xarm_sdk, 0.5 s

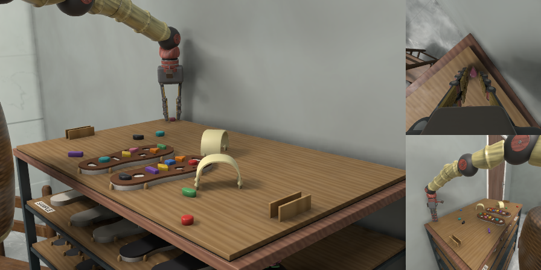R 880 100 39, 5 5 -100, 74 -68 0, 28. Base. Camera -279 -1153 369, 71 67 -24, 68 -73 -3
arm.set_servo_cartesian([880.4, 100.2, 39.5, -180.0, -4.1, 47.4])
arm.set_gripper_position(183)
base.move(0.0, 0.0, 0.0)

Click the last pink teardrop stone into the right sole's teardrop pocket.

arm.set_servo_cartesian([880.1, 100.2, 39.8, -180.0, -4.1, 47.4])
arm.set_gripper_position(62)
base.move(0.1, 0.1, 0.0)
